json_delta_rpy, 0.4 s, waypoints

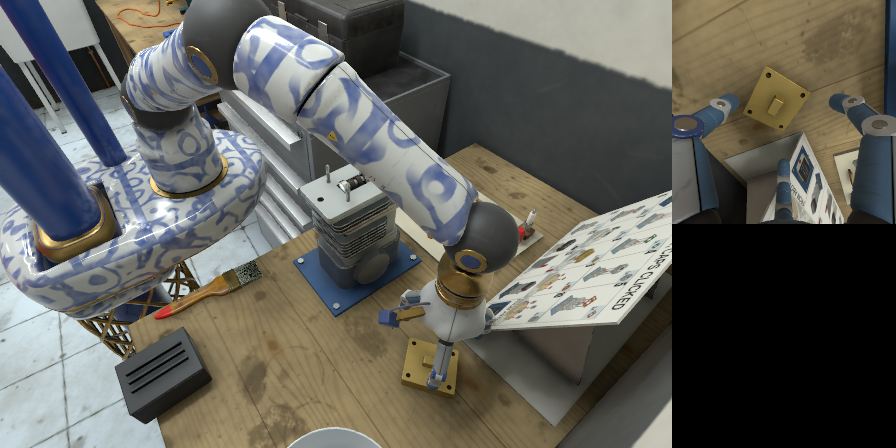R 242 -549 78, 0 1 -100, 79 61 1, 112, tips 0 -64 147, 55 32 147, -56 32 147. Base. Camera -11 -678 622, 36 58 -73, 82 -57 -4

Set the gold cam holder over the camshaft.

{"arm": {"position": {"x": -6.6, "y": -3.2, "z": -56.2}, "rotation": {"roll": -0.5, "pitch": 0.2, "yaw": -0.5}, "grip": 0.78, "thumb": {"thumb_x": 0.0, "thumb_y": -0.2, "thumb_z": 0.0}, "index": {"index_x": 0.6, "index_y": -0.2, "index_z": 0.6}, "middle": {"middle_x": -0.1, "middle_y": 0.0, "middle_z": -0.4}}}
